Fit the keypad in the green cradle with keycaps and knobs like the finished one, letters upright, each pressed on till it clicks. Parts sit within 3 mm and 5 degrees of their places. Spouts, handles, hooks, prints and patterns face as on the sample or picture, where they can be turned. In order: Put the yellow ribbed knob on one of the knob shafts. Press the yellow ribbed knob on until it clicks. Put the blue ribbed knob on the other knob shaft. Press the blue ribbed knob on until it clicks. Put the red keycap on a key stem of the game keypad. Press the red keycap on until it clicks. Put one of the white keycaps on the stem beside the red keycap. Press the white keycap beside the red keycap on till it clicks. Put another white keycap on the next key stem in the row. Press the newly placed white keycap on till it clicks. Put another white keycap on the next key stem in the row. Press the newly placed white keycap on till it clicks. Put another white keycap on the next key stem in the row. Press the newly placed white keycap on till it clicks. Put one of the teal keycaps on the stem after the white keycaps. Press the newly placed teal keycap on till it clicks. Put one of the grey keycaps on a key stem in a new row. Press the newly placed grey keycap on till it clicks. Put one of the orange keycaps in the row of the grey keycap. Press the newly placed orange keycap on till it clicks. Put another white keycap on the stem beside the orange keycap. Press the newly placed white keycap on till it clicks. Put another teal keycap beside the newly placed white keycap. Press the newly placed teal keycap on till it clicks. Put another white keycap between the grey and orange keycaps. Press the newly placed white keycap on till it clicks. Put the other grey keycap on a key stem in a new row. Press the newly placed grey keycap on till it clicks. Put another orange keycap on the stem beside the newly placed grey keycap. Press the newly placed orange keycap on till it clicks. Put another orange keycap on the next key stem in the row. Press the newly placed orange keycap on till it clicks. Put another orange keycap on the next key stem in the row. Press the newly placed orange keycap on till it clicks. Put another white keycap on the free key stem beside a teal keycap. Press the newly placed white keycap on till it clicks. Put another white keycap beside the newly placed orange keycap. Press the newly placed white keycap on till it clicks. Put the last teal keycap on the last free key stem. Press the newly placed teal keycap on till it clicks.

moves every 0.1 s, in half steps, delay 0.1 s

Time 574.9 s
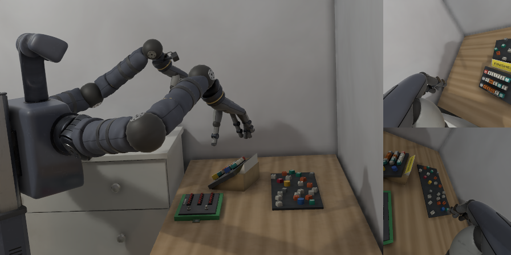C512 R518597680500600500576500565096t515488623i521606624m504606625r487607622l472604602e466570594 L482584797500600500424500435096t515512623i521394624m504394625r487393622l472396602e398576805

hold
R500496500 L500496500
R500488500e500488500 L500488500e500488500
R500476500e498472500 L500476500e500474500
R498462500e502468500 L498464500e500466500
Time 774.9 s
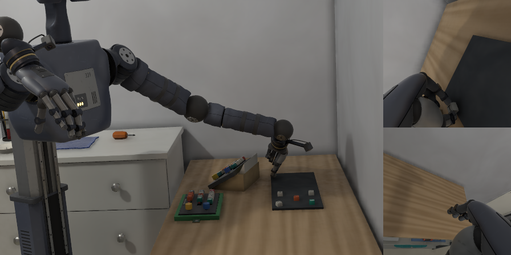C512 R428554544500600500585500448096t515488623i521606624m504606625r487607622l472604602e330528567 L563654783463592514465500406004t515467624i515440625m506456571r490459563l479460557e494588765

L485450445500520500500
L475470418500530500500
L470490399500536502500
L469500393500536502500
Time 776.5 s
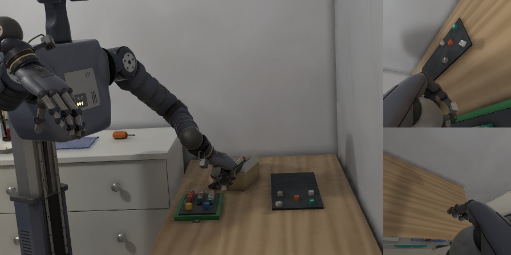C512 R427554544500600500585500448096t515488623i521606624m504606625r487607622l472604602e330528567 L508647722496592539401500490004t515467624i515440625m507456570r490459562l479460556e475593781

L405504462500534502500
L432516474500526502500
L463526487500514500500
L484520495
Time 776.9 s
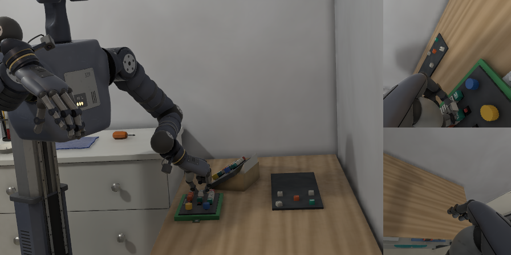C512 R427554544500600500585500448096t515488623i521606624m504606625r487607622l472604602e330528567 L493650716504592539400500509004t515467624i515440625m507456570r490459562l479460556e470597780

L496508498
hold
hold
L502506500500502500500
L504512500500504500500
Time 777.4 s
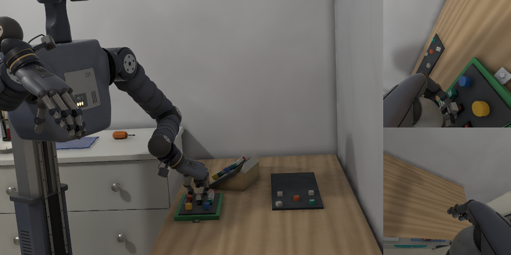C512 R427554544500600500585500448096t515488623i521606624m504606625r487607622l472604602e330528567 L493651716504592539400500509004t515467624i515440625m507456570r490459562l479460556e470597780

L502514500500504500500
L500512500
L500510500
L500508500
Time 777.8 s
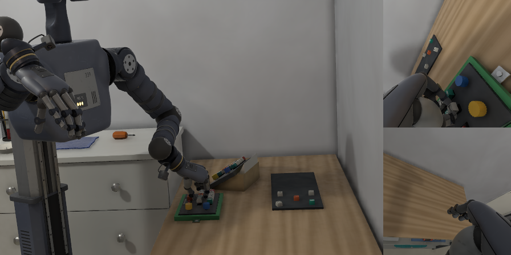C512 R427554544500600500585500448096t515488623i521606624m504606625r487607622l472604602e330528567 L493654716504592539401500511004t515467624i516440625m507456570r490459562l479460556e469598780

L500506500
hold
hold
hold
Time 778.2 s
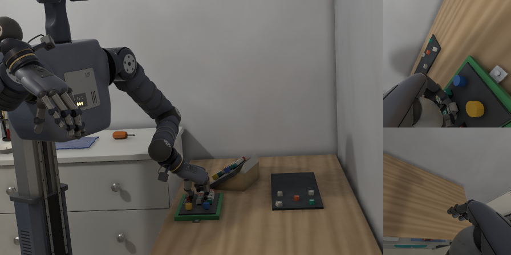C512 R427554544500600500585500448096t515488623i521606624m504606625r487607622l472604602e330528567 L493654716505592539401500511005t514468624i516440625m507456570r490459562l479460556e469598780

L502502500500496500500
L502500500500492500500
hold
hold
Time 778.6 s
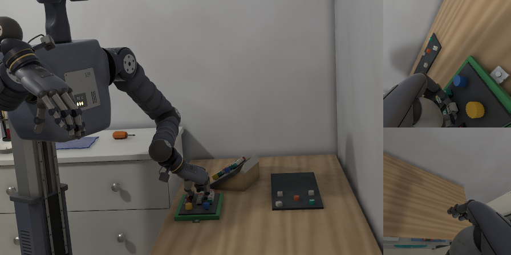C512 R427554544500600500585500448096t515488623i521606624m504606625r487607622l472604602e330528567 L493654716503592539400500508005t514468624i516440625m507456570r490459562l479460556e469599779

Lt501497499i500502499
L500500500498500500500t500499500i500501500
Lt500501500i500499500
Lt500502500i500498500
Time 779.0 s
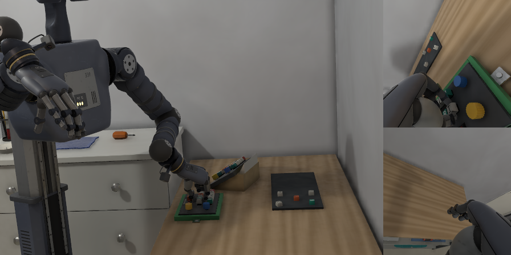C512 R427554544500600500585500448096t515488623i521606624m504606625r487607622l472604602e330528567 L493654716503592538400500508006t514469625i515440625m507456570r490459562l479460556e469598780

Lt500503500i500496500
L500498500t500504500i499495500
L500490502t500508500i499491500m500500502r500500502l500500501e510494501
L502480502498500502500i500492500l500501502
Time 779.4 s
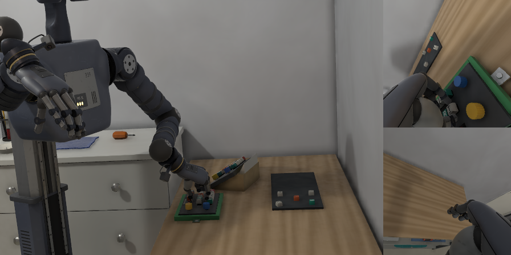C512 R427554544500600500585500448096t515488623i521606624m504606625r487607622l472604602e330528567 L493654716503592538400500508012t514473625i515435625m507456570r490459562l479460556e469598780

L510478503486500503500t501504500i500494500m500500502l500501503
L518482505472500504500i500496500m500500502r500500502l500500502
L523490510459498505500i500499500m500500502l500500501
L527496512453498506500m500500502
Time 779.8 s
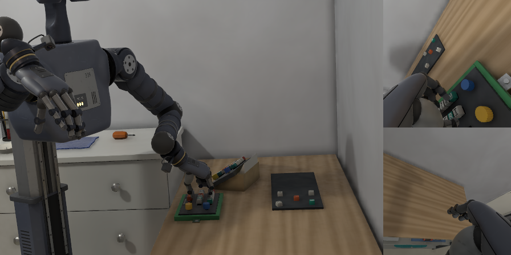C512 R427554544500600500585500448096t515488623i521606624m504606625r487607622l472604602e330528567 L496650716501597525400499508021t515478625i515428625m507456573r490459565l478460559e471588789

L523500510457500506500r500501501
L520504506465500505500
L512512503480500502500
L502518502492500501500
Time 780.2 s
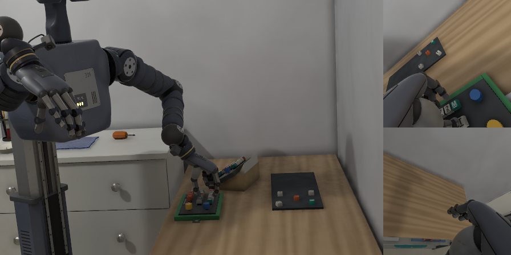C512 R427554544500600500585500448096t515488623i521606624m504606625r487607622l472604602e330528567 L500651717497600496400497508021t515478625i515428625m507456574r490460566l478461559e472573797

L498520502
L498522504
L498528506
L499534506
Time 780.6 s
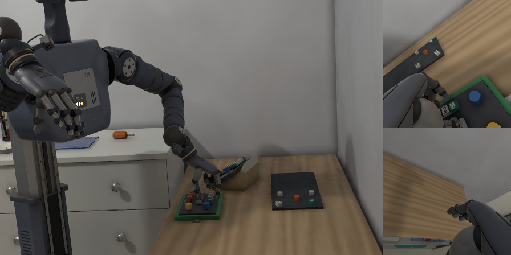C512 R427554544500600500585500448096t515488623i521606624m504606625r487607622l472604602e330528567 L500652717496600494400497508021t514478624i515428625m507456574r490460566l478461559e472573797

L499534506
hold
Lt502501501
Lt502501502
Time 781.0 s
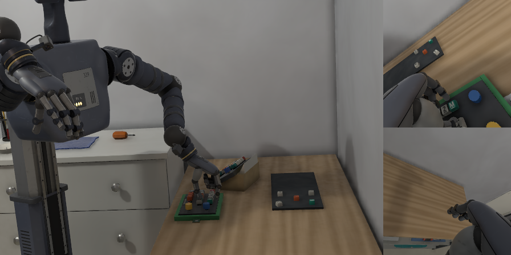C512 R427554544500600500585500448096t515488623i521606624m504606625r487607622l472604602e330528567 L500652717495600494400495508020t514477623i515428625m507456574r490460566l478461559e472573797

hold
Lt503501502
Lt502501501i500502500
L499516506t501497501i500504500
L499494506i500504500
L526478500502494494500t500497500i500504500
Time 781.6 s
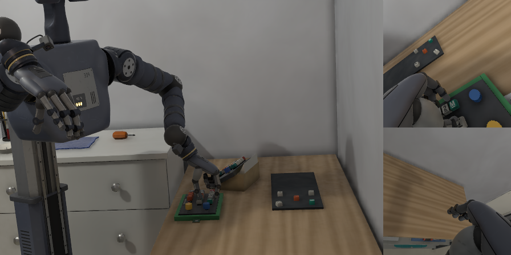C512 R427554544500600500585500448096t515488623i521606624m504606625r487607622l472604602e330528567 L500652717494600495400495508017t516475625i515431625m507456574r490460566l478461559e473572797

L557466493502488494500i500502500
L581474487502484496500t500496499i500504499m500500498r500500499l501500499
L600488484504482498500t499500500i499500500m499500500r499500500l501500500e523536468
L610498485504480498500t500498500i500502500m500500499r500500499l500500499e526544458
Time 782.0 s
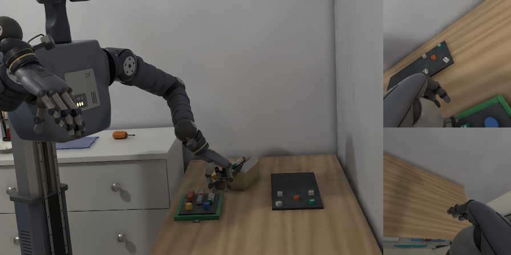C512 R427554544500600500585500448096t515488623i521606624m504606625r487607622l472604602e330528567 L516647715497600496400497497012t515472624i515434625m506457573r490460565l479461559e476576793

L612500485504480498500i500502500m500500498r500499498l500500499
L612502485502480498500t500499500i500501500m500500501r500500501l500500501
L610500485502478496500t500497499i500503499m500500501r499500500l501500500
L606504485504478496500t500501500i499500500m500500502r500500502l500500501
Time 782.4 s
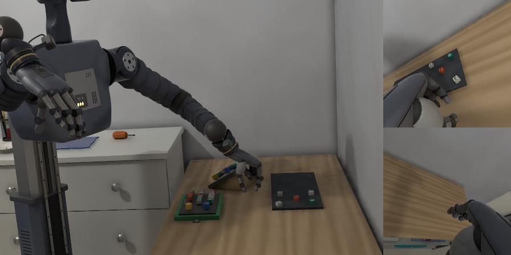C512 R427554544500600500585500448096t515488623i521606624m504606625r487607622l472604602e330528567 L541647712499600498402498481010t515471624i515436625m506457573r490460565l479461559e482587781

L602510484504482496500t500501500r500500501
L573524490502488498500i500499501
L538536497502492498500
L512530501
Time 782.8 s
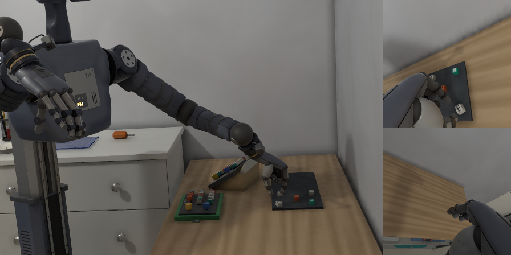C512 R428554544500600500585500448096t515488623i521606624m504606625r487607622l472604602e330528567 L557652709499600500404499471011t515472624i515435626m506457574r490460566l478461559e487593768

L502512500e502500498
hold
hold
L500510500
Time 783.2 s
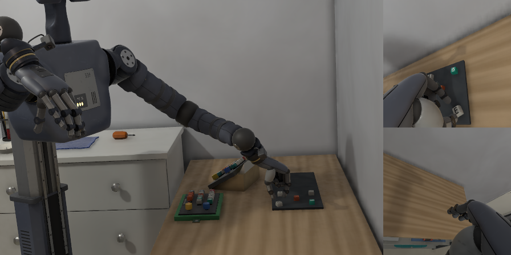C512 R427554544500600500585500448096t515488623i521606624m504606625r487607622l472604602e330528567 L557653709500600500404500471011t515472624i515435626m506457574r490460566l478461559e487593768

L498520498
L498524498
L500522500
hold
